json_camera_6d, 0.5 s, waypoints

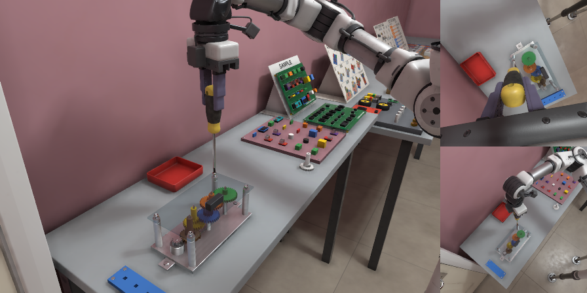R -15 -92 682, 1 89 45, 58 36 -73, 31. Base. Camera 1275, 1 -90 -44
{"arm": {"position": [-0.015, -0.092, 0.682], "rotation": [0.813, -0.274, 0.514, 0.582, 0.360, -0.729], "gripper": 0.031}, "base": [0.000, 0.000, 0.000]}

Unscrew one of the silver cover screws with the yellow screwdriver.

{"arm": {"position": [-0.012, -0.090, 0.681], "rotation": [-0.270, -0.439, 0.857, 0.963, -0.120, 0.242], "gripper": 0.022}, "base": [0.000, 0.000, 0.000]}
